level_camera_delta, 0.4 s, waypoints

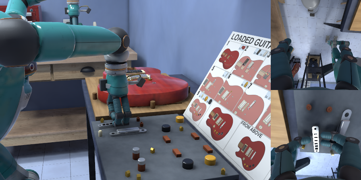R -54 347 824, -1 100 -1, 37 0 -93, 23, tips 0 -21 130, 12 20 131, -12 19 131. L -296 183 1548, 0 100 0, 22 0 -98, 126, tips 0 75 145, 12 -74 147, -12 -74 147. Base. Camera 1209, 0 29 96, 100 0 0

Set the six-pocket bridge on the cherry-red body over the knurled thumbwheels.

R500503500500500500501t500500500i500500500m500500500 L500500500 B500500500
